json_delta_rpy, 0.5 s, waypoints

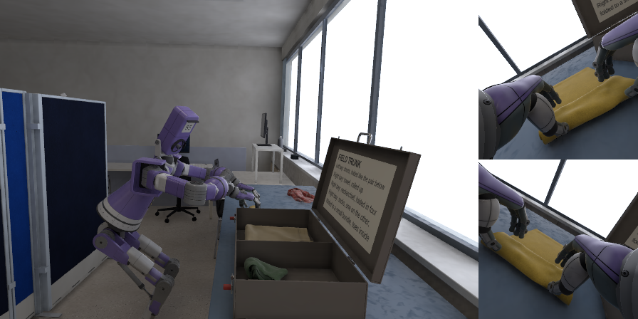R 587 -73 59, 28 18 -94, 95 9 30, 43, tips 15 18 125, 21 76 126, 4 76 126, -13 76 121. L 597 61 60, 27 -17 -95, -95 9 -29, 43, tips 15 -18 124, 21 -76 125, 4 -76 125, -13 -77 122. Base. Camera 475 -1727 543, 2 99 -12, 100 -2 3

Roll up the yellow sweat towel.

{"right": {"position": {"x": -4.2, "y": 0.0, "z": -30.0}, "rotation": {"roll": 0.2, "pitch": -4.7, "yaw": 0.1}, "grip": 0.48, "thumb": {"thumb_x": 0.0, "thumb_y": -0.4, "thumb_z": 0.0}, "index": {"index_x": 0.0, "index_y": 0.3, "index_z": 0.0}, "middle": {"middle_x": 0.0, "middle_y": 0.4, "middle_z": 0.0}, "ring": {"ring_x": 0.0, "ring_y": 0.4, "ring_z": 0.0}}, "left": {"position": {"x": -4.6, "y": -0.3, "z": -31.0}, "rotation": {"roll": -0.1, "pitch": -5.1, "yaw": -0.1}, "grip": 0.48, "thumb": {"thumb_x": 0.0, "thumb_y": 0.4, "thumb_z": 0.0}, "index": {"index_x": 0.0, "index_y": 0.1, "index_z": 0.0}, "middle": {"middle_x": 0.0, "middle_y": -0.9, "middle_z": 0.0}, "ring": {"ring_x": 0.0, "ring_y": -0.2, "ring_z": 0.0}}, "base": {"forward": 0.1, "left": 0.1, "turn_left": 0.0}}
